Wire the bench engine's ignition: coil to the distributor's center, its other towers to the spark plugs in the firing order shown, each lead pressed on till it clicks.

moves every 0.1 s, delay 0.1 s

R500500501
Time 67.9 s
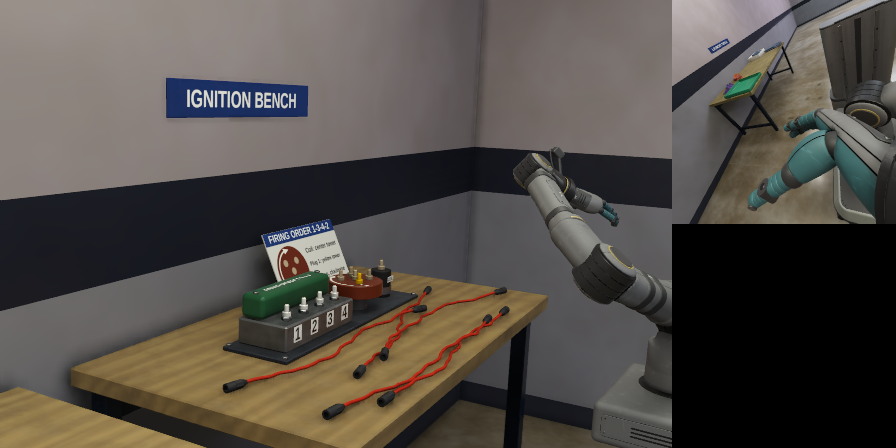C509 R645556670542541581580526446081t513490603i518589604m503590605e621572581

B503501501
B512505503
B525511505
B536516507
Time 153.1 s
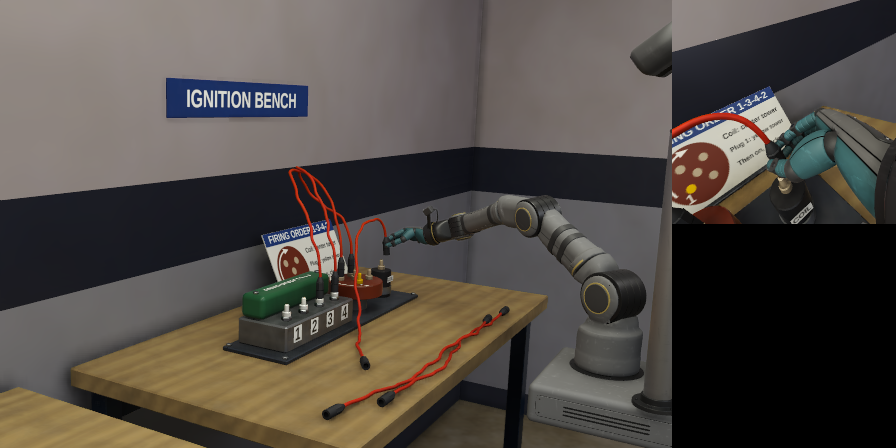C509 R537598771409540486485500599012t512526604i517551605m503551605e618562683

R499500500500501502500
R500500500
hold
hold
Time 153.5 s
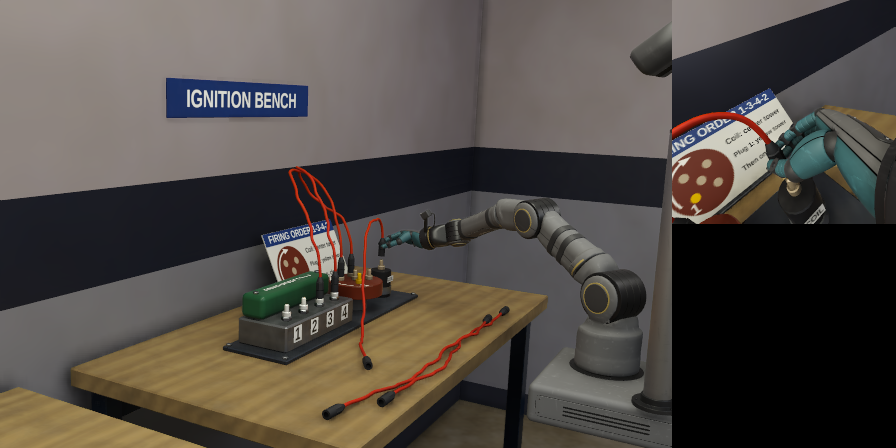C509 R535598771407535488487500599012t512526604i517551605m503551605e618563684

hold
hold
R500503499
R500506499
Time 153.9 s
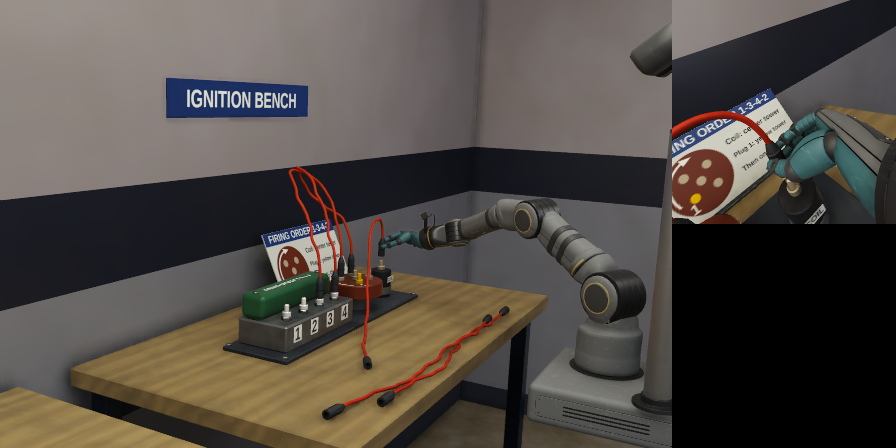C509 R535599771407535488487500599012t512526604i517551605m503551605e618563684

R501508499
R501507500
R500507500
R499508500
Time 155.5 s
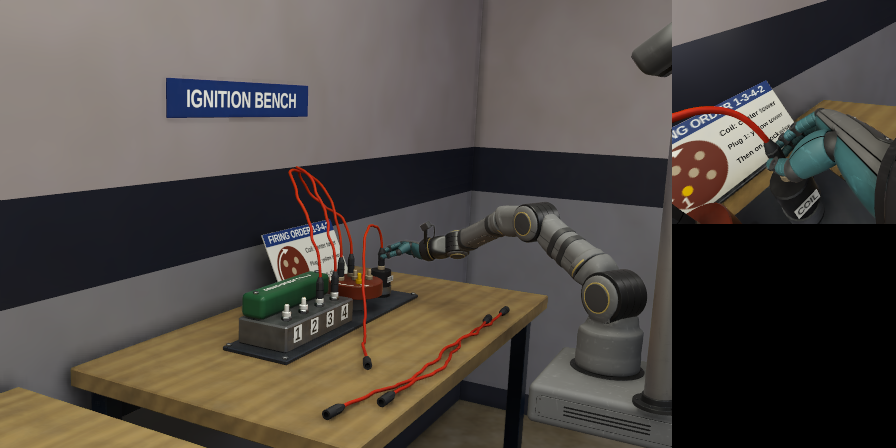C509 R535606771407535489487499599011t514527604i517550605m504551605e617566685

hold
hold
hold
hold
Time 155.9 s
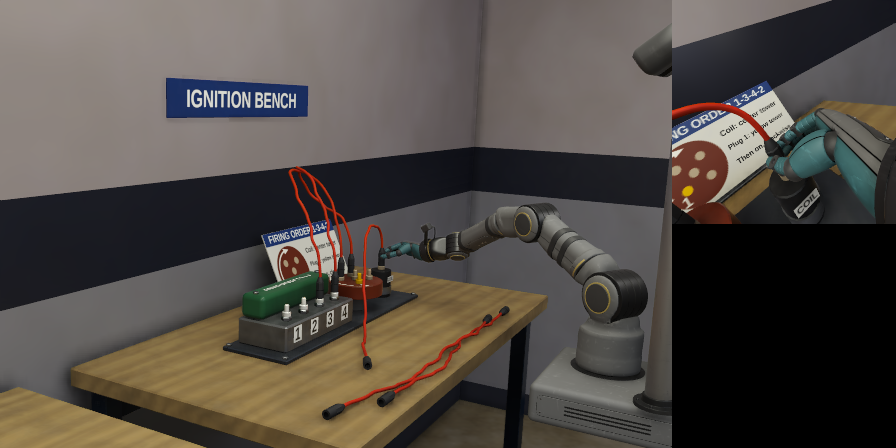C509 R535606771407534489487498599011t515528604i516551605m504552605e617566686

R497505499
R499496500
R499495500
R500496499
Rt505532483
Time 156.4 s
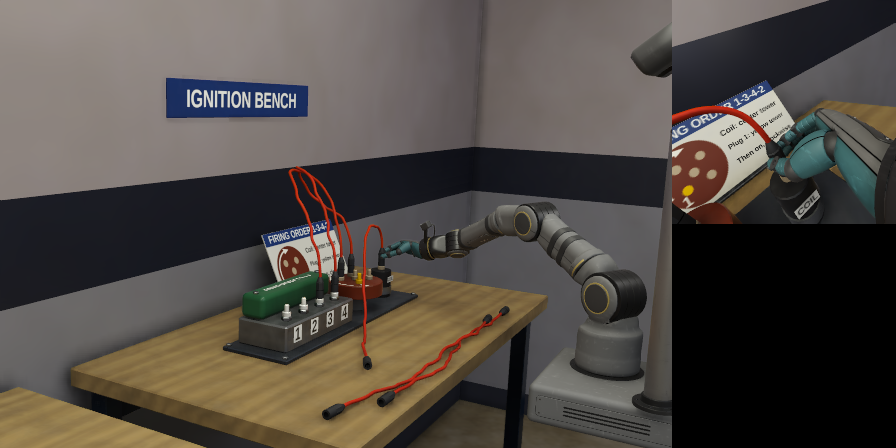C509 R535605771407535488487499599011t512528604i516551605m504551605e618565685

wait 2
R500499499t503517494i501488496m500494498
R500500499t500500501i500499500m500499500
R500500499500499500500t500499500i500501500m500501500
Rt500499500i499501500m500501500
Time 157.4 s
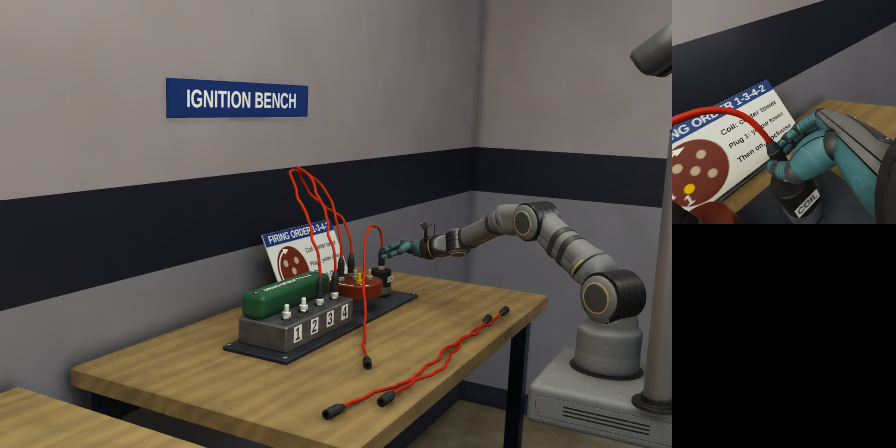C509 R536605770407536487486500599019t512524604i515556605m504555604e618565685

R536479496504492497500i502512499m500511500
R536480491506485494500i502505500m500505500
R534482483507481492500
R530483475508480490500m500499501
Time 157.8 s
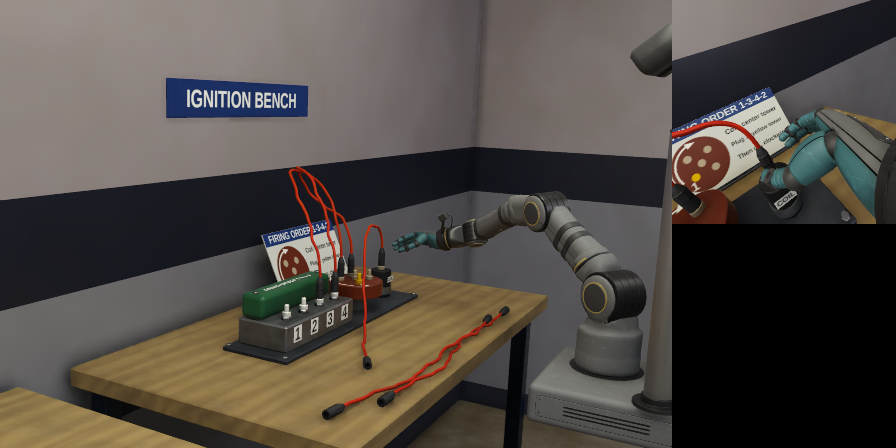C509 R547599769411540479476496597043t513512604i517568605m504568605e623559684

R522483464509480489500
R514484455510481488500
R502485447510482487500
R493487441510483486500
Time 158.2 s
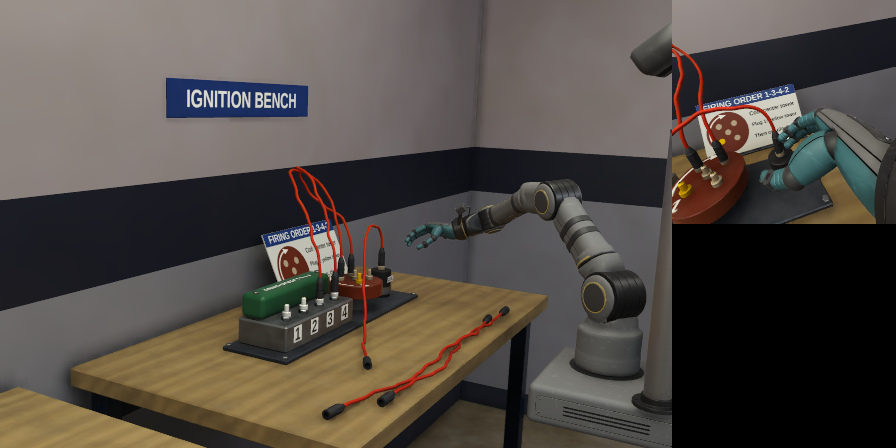C509 R556594756423554466454490588043t513512604i518567605m504567606e627552680

R483489437511485485500
R476491436511488484500
R471492436511491484500
R469494437511493484500
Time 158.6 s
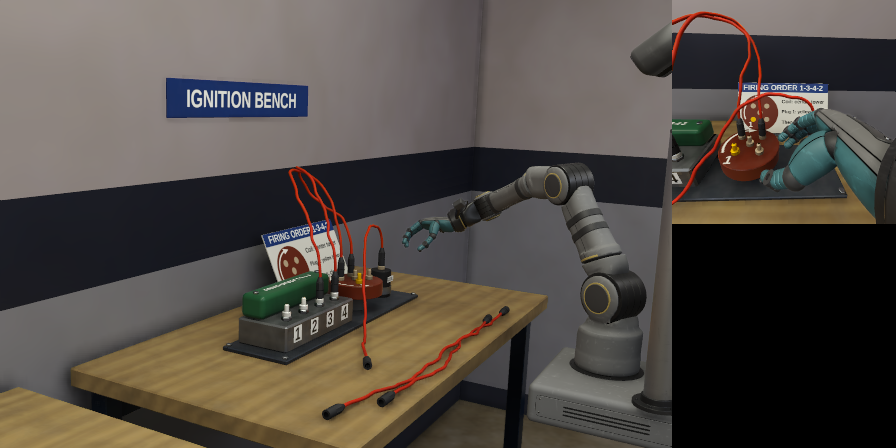C509 R551591734440571463438488577043t513512604i518567605m504567606e628541666

R467495437511495485500
R466497438511496486500
R465499438511497488500
R465500439511497489500
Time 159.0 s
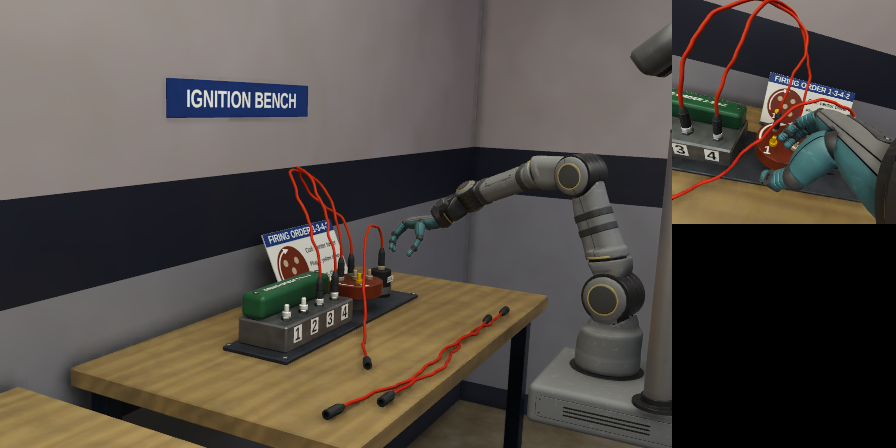C509 R541590711456585471431489572043t513512604i518567605m504567606e630534652

R466502439510497490500
R467503439510497491500
R468506439509496492500
R469508439508495493500
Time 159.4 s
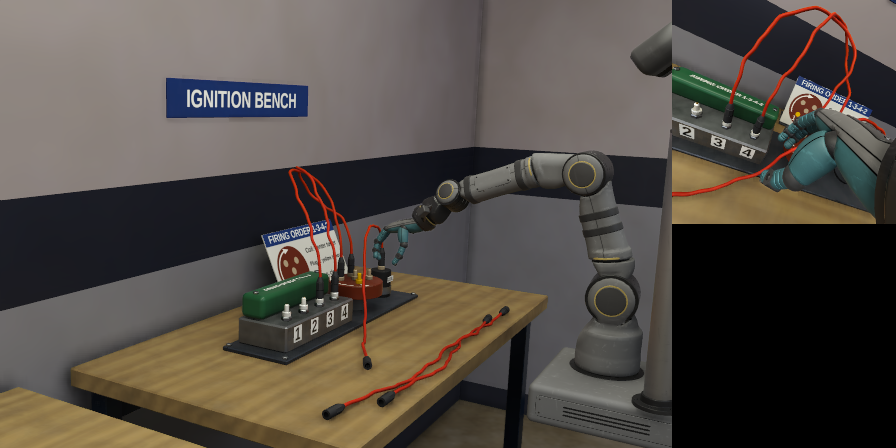C509 R530591689467593481428488568043t513512604i518567605m504567606e631532644

R471512439507493494500
R474514438506490495500
R478518438504487497500
R483522439502484498500
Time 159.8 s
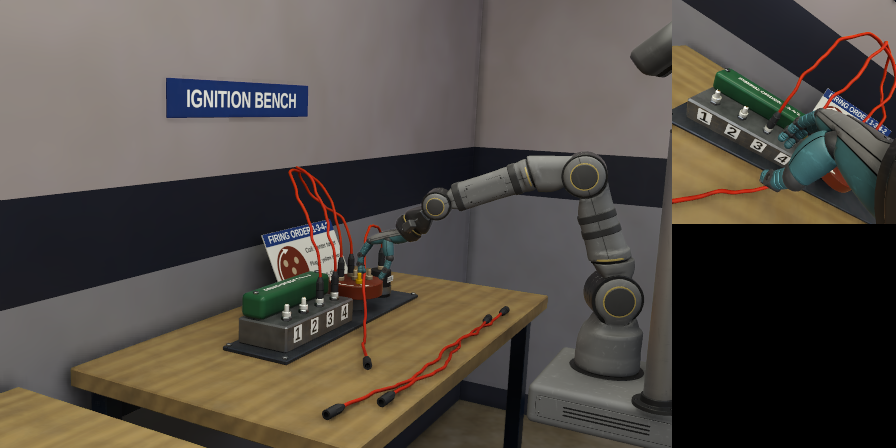C509 R521595667475596487421488560043t513512604i518567605m504567606e628533639

R489528443501481499500
R494531448499478499500
R499534456498477500500
R502534465497476500500
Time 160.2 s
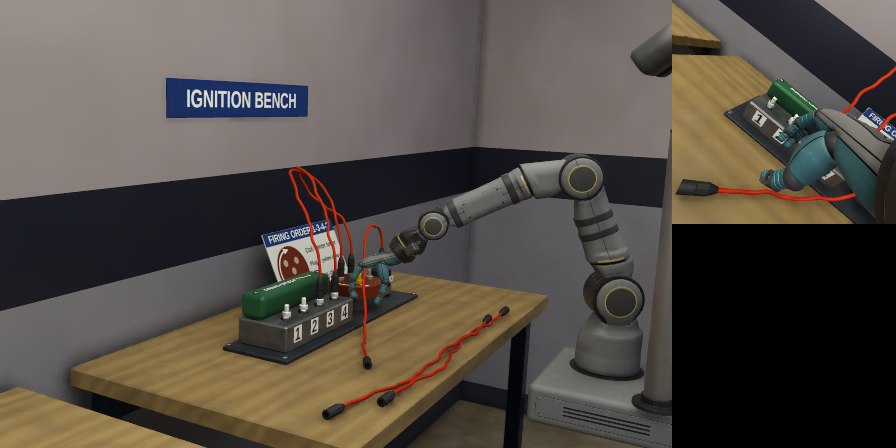C509 R518605647481597483409489539043t513512604i518567605m504567606e625534637

R504534473496476501500
R504533480495477501500
R503531485495478502500
R501527490495481502500
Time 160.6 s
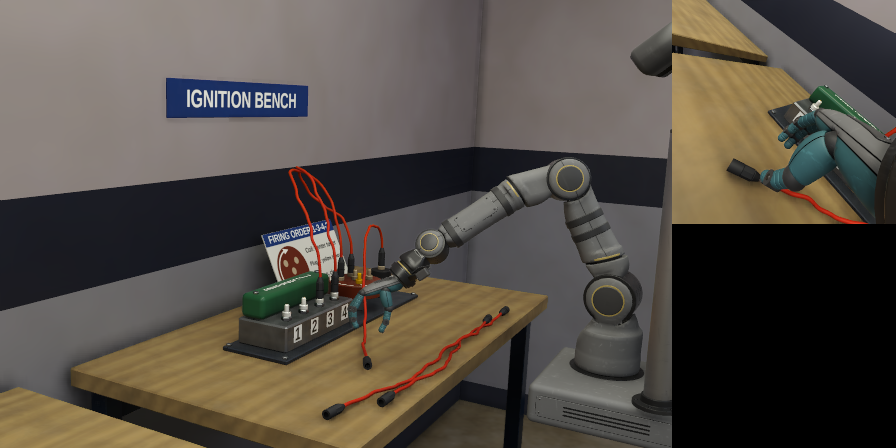C509 R520618637487596475401489512043t513512604i518567605m504567606e621536646

R499518495496487502500
hold
R500502500
hold
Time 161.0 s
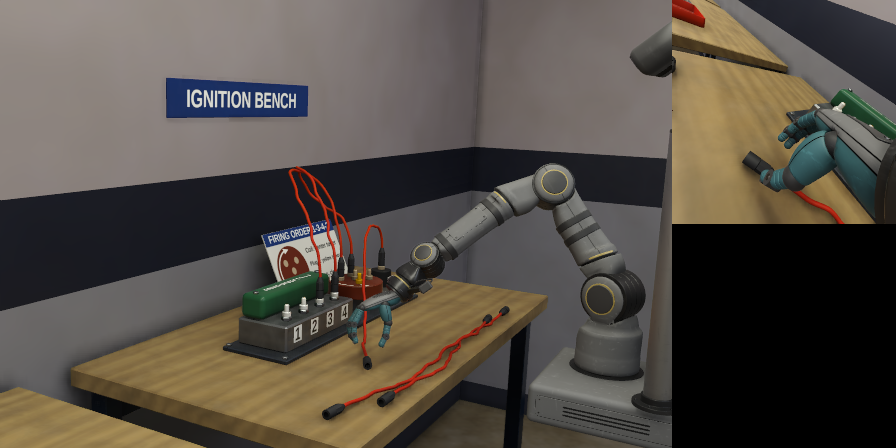C509 R520624634489594469401488498043t513512604i518567605m504567606e617542659

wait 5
R501500501
hold
hold
R500499501
hold
R499508500500501500500t500505500i500495500m500494499
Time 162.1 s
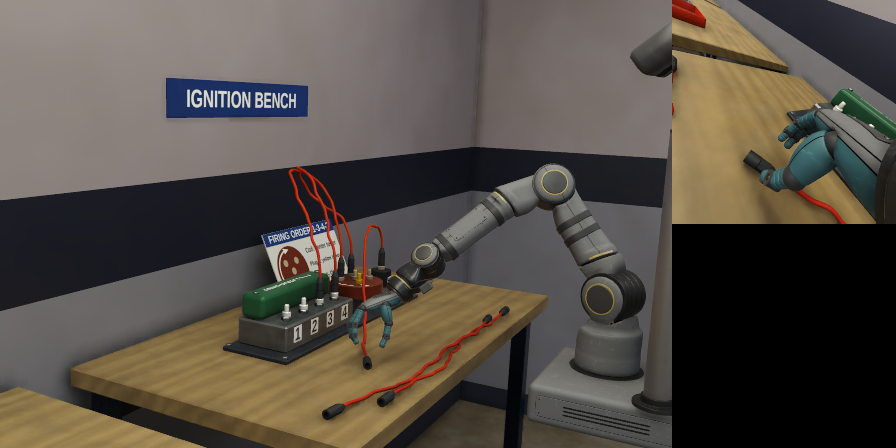C509 R520624635489594469401488498043t513512604i518567605m504567606e618542660

R498524497500502500500
R498532496500503500500t500505500i500495500m500495500
R498525497t500504500i500495500m500496500
R499513499t500503500i500495500m500496500
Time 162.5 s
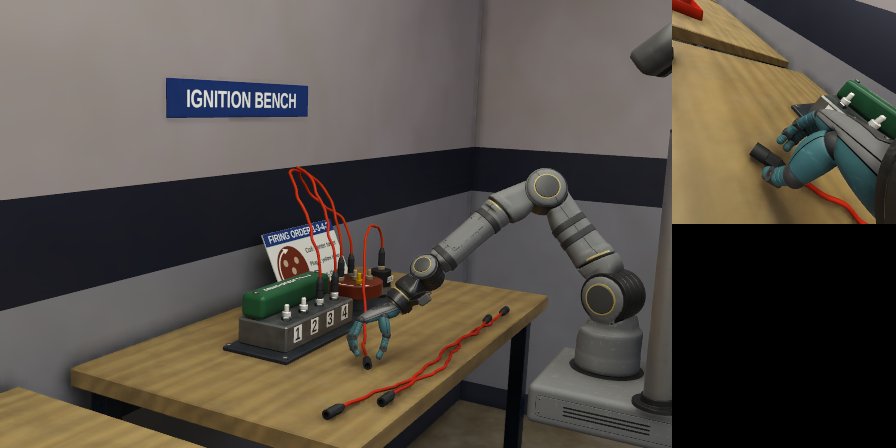C509 R520632634488594469401488501032t513517604i518562605m504561605e615545662

Rt500503500i500495500m500495500
Rt500504500i500495500m500496500
Ri500495500m500495500
Rt500504500i500495500m500495500
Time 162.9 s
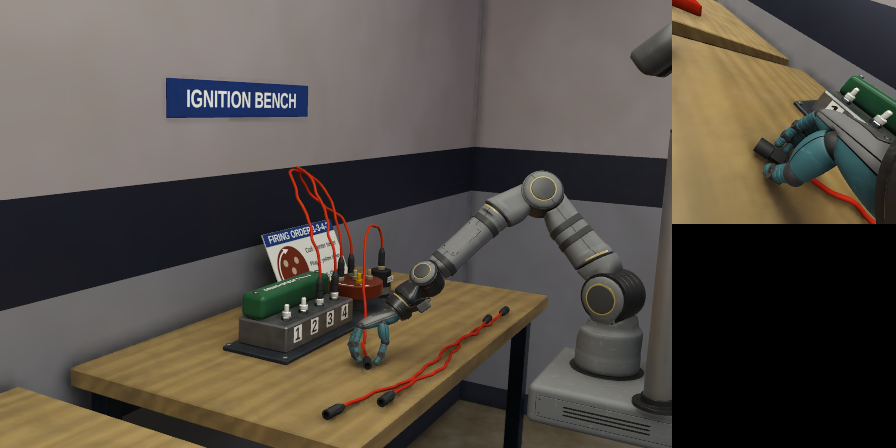C509 R519634633488594469401488501023t513520604i518555605m504555605e613547663

Rt500504500i500495500m500495500
Rt499504500i500495500m500495500
Rt499504500i500494500m500495500
Rt500504499i500497499m500499499
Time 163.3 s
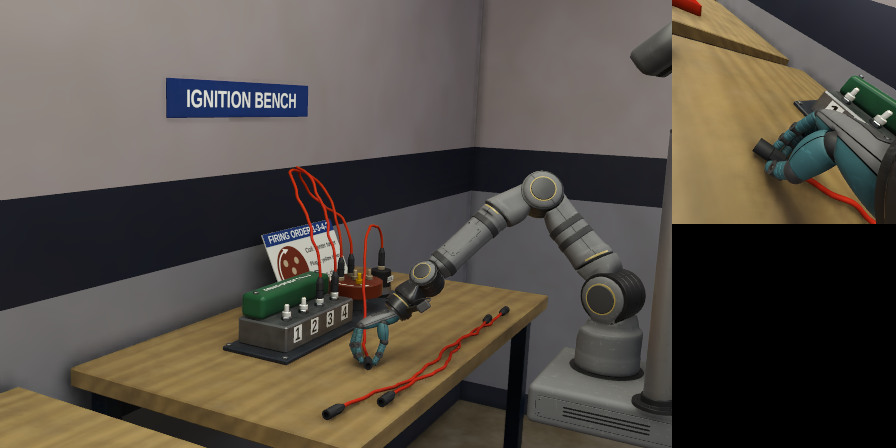C509 R519634633488594469401488501015t513523605i518551606m504550606e613547663

Rt501512497i500493497m500497498
Rt502519494i499489495m500495497
Rt502520493i499488495m500494497
R502493499501499501500t502521493i499486495m500492497
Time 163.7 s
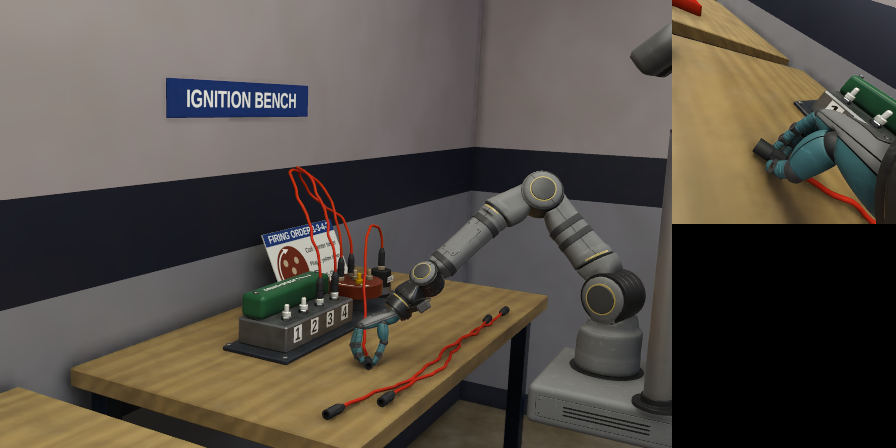C509 R519634633488594469401488501012t513525604i517549605m504550605e613547663

R504481497503497504500t502520493
R507471494507495508500
R510468492511492511500
R513468491513490513500
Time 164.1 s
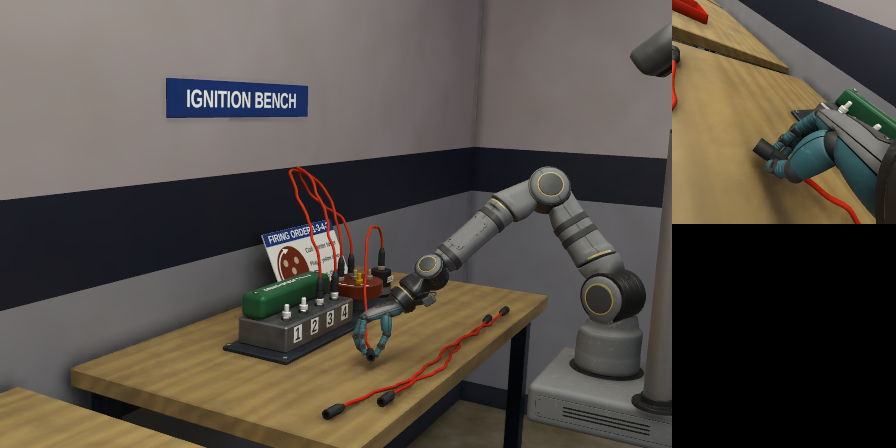C509 R521627632483595474402482497012t513525604i517549606m503549605e616545663

R514468490514489514500
R515467490515489514500
R516466491515489513500
R516465492516488513500
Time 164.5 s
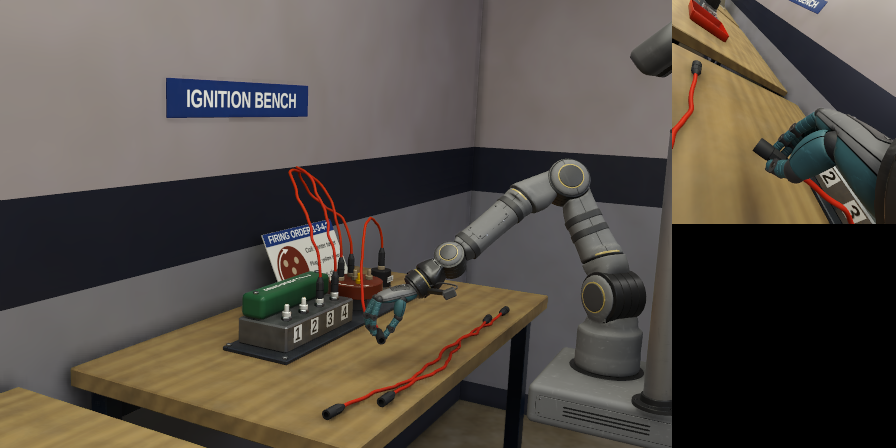C509 R525616629469594487408467480012t513525604i517549606m503549605e626540663

R516464495516488512500
R516462497516488511500
R516461501517489510500
R514460505518489510500
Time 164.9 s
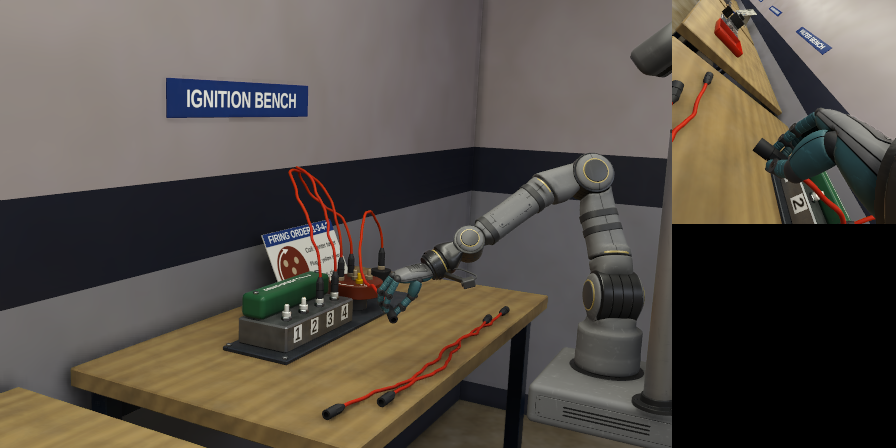C509 R531603628457590499418460460012t513525604i517549606m503549605e638536661

R512459511518489509500
R510459518519489509500
R508459525519490508500
R505462532520490507500e521504505
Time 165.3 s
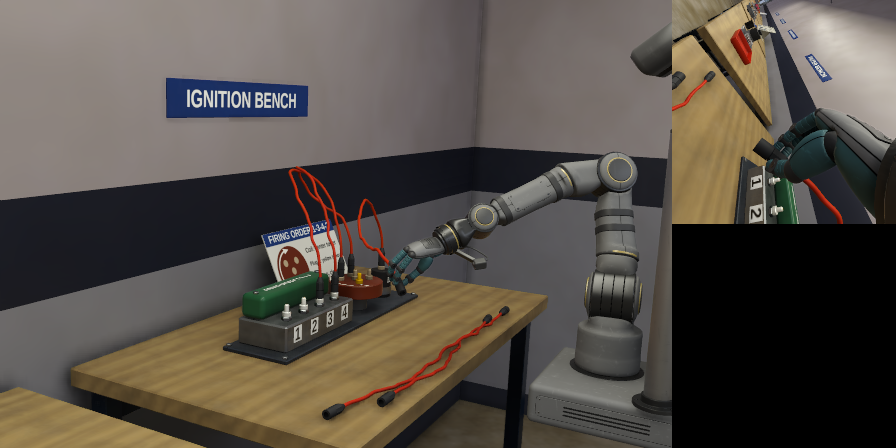C509 R535588632445583512429462441012t513525604i517549606m503549605e649535660

R501465538520491506500e515505507
R498470544521491505500
R495475550522493504500
R493480555522494503500
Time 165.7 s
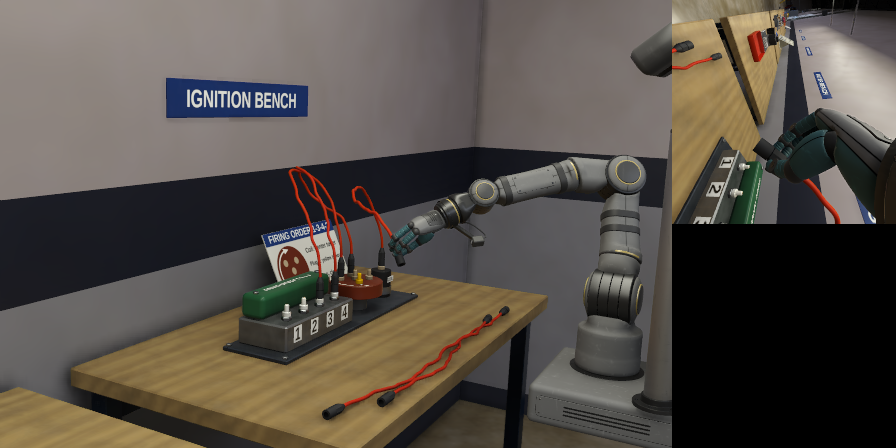C509 R534576646437573525439473425012t513525604i517549606m503549605e656537663

R491485559522495503500
R490490562522496502500
R489495565521498502500
R489500565520499502500
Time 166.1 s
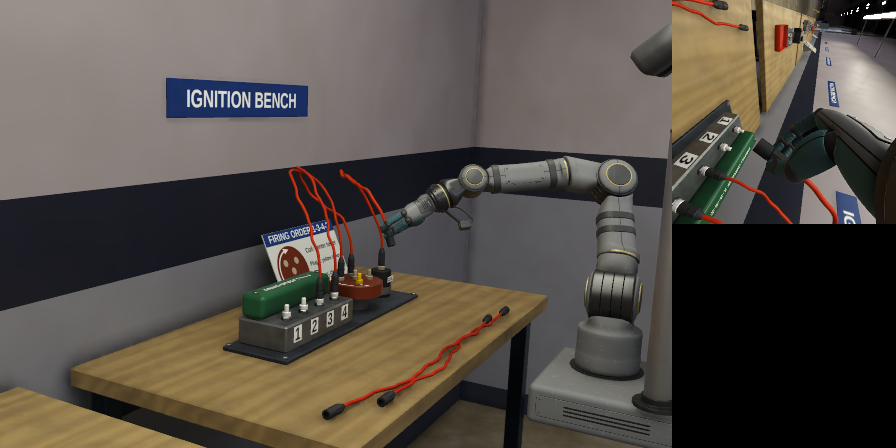C509 R530571667432562539445492417012t513525604i517549606m503549605e654540669

R488504565518501502500
R488509564517502502500
R489513564515503502500
R489518563513504503500
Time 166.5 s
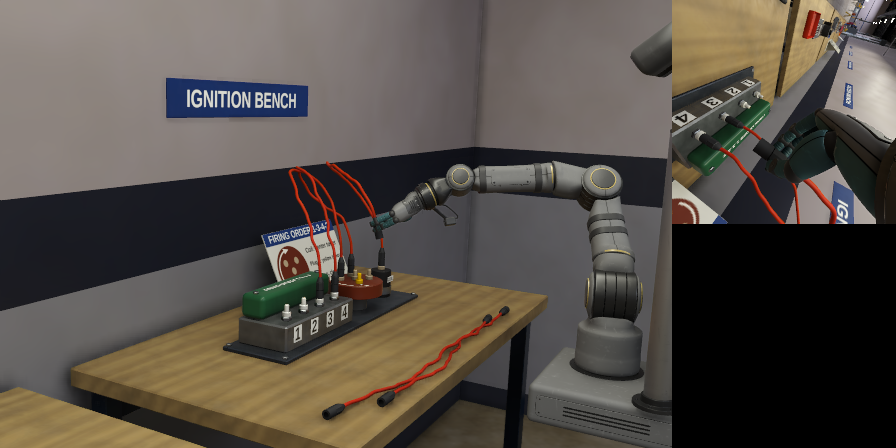C509 R525572690430550552445508417012t513525604i517549606m503549605e649544676

R490522562510506504500
R490526560507507506500
R491530559505507507500
R491534556502507509500
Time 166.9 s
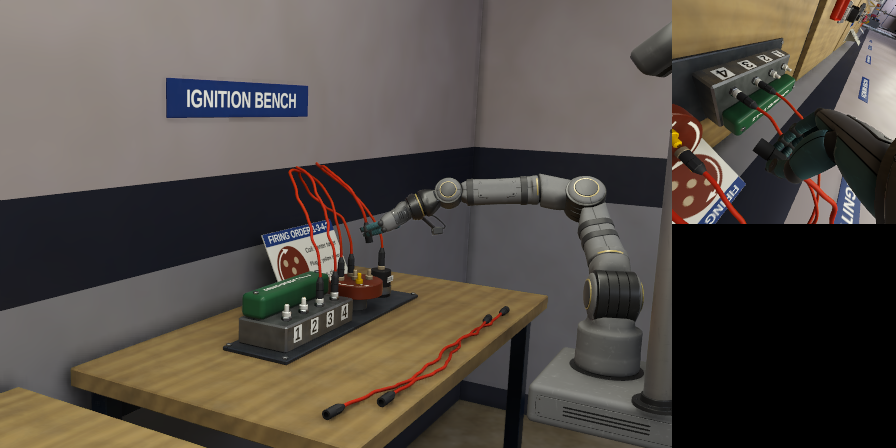C509 R521580712432540561439514422012t513525604i517549606m503549605e644551683

R492538554499507510500
R491540548497507511500
R491538539496506510500
R492531527496504508500
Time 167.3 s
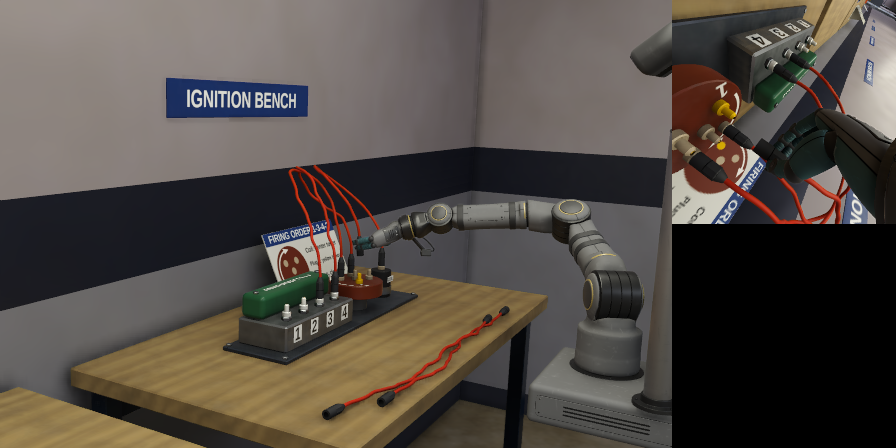C509 R517593731432532566432506427012t513525604i517549606m503549605e640566693

R495518514
hold
hold
hold
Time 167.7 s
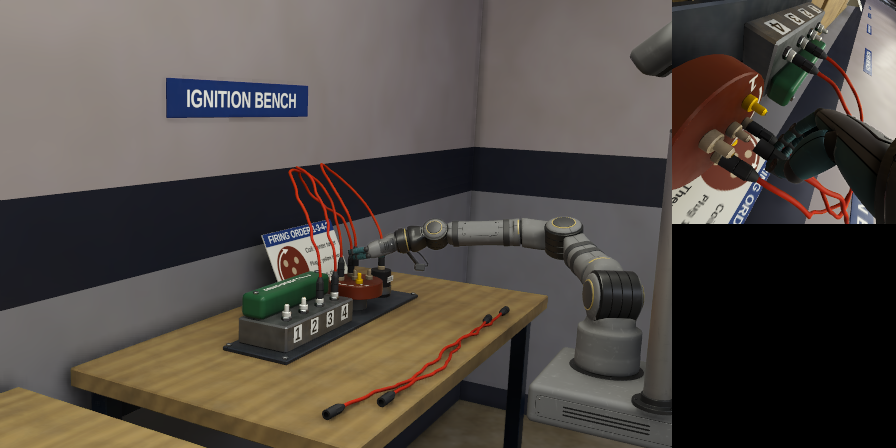C509 R515599736432531567430500429012t513525604i517549606m503549605e638577697

hold
Rt501520492m501493497
hold
R500499499
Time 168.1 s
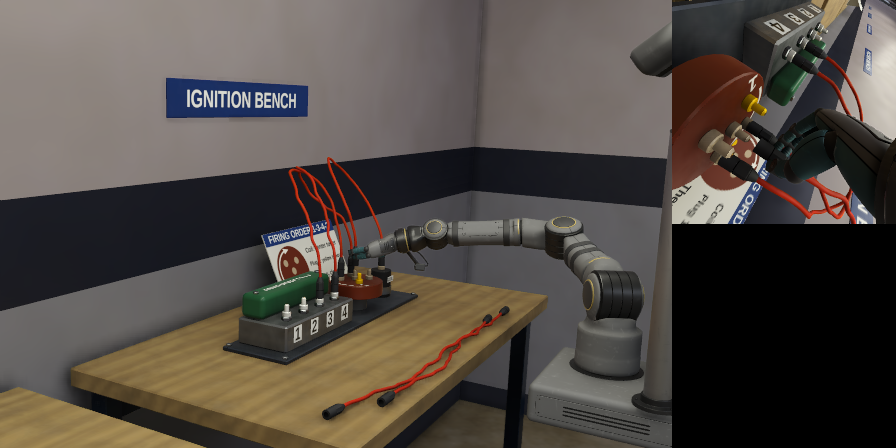C509 R515599736432531567430500429012t513525604i517549606m504549605e638577697

hold
hold
R500499500
hold
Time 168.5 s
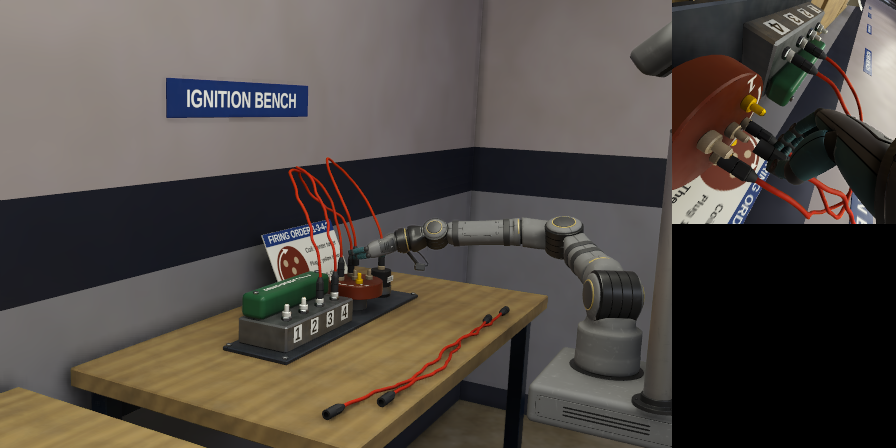C509 R515599735432531567430500429012t512525604i517549606m504549605e638577697

hold
hold
hold
hold
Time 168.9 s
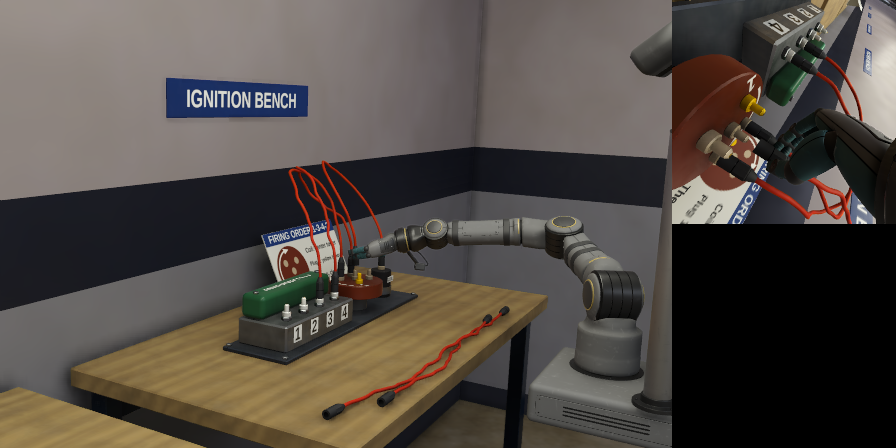C509 R515599735432531567430500429012t512525604i517549606m504549605e638577697

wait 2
R500503501
R499507501
R499508501
R500507501
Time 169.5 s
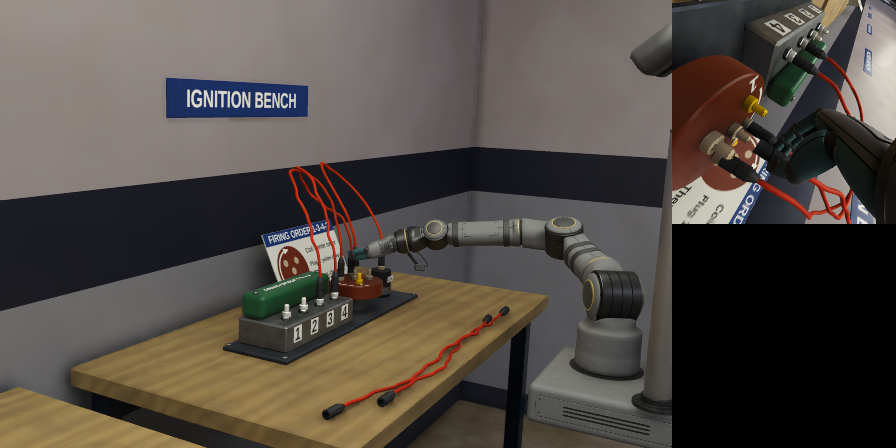C509 R515600736432531567430500429012t512525604i517549606m504549605e638577697

R500508500
R500509500t503520493
R500507500
hold
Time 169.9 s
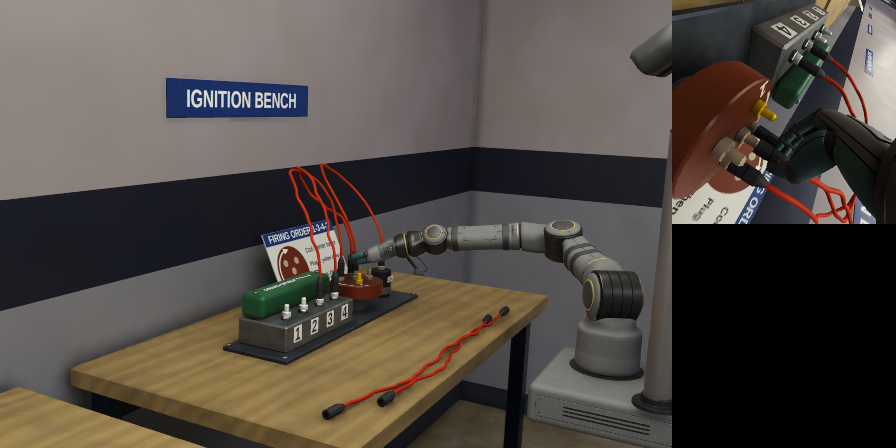C509 R515603736432531567430500429012t513525604i517549606m504549605e638579698

hold
hold
hold
hold
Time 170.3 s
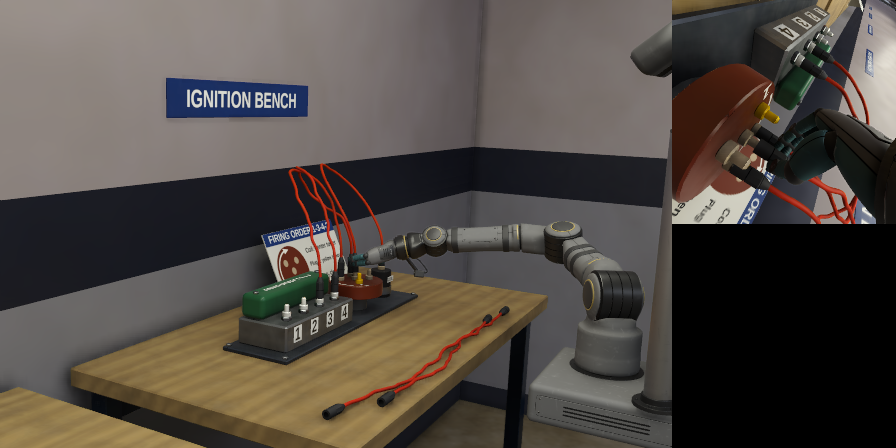C509 R515603736432531567430500429012t513525604i517549606m504549605e638580698

hold
hold
hold
hold
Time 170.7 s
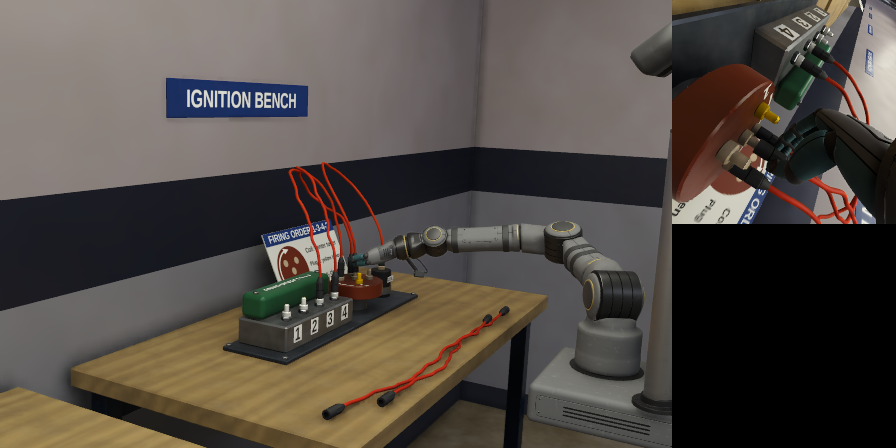C509 R515604736432531567430500429012t513525604i517549606m504549605e638580698

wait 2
R501504501t504524491i499484493m499491496
R503507502t505532486i499479490m500488494
R504511503t506533485i500478489
R504514505t506533484i500477488m501488494
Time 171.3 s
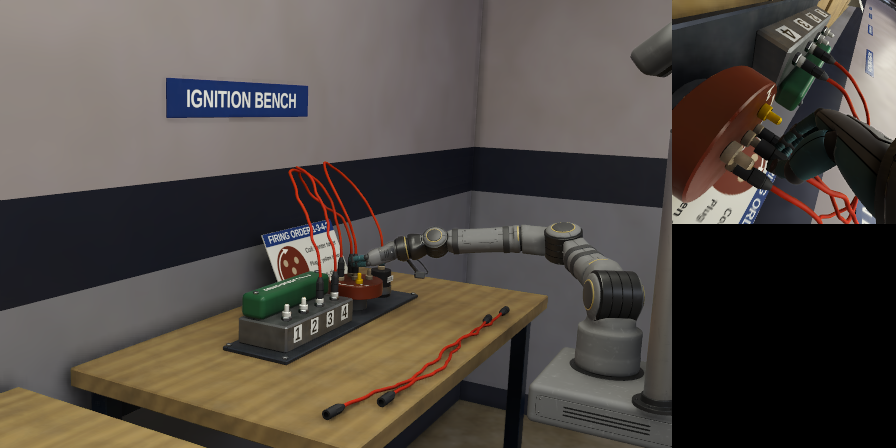C509 R516605736432531567430500429011t513526604i516549606m504549605e639580698

R504517506t505533484m500487494
R504520507
R503517507
hold
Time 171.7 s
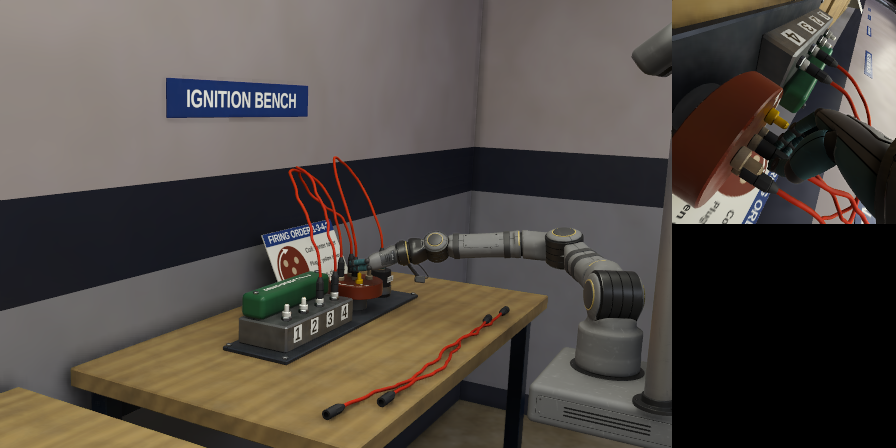C509 R516607736432529567430499429011t511527604i518550606m503550606e639584699

R503514507t507531484
hold
hold
hold
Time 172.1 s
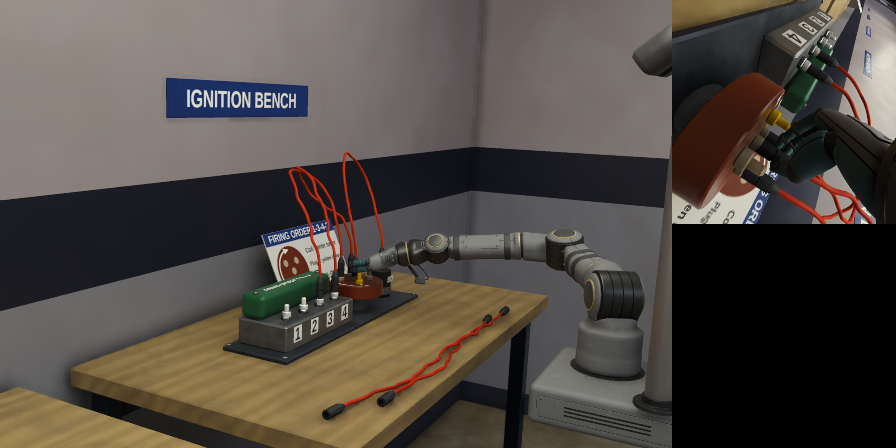C509 R516607736431529567430499429011t509528603i518551606m502551606e639585699

hold
hold
hold
hold
hold
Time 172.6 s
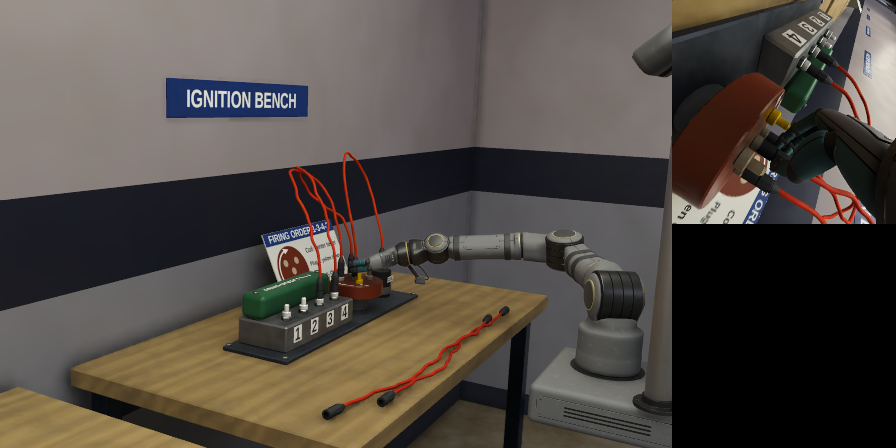C509 R516607736431529567430499429011t509528603i518551606m502551606e639585699

hold
hold
hold
hold
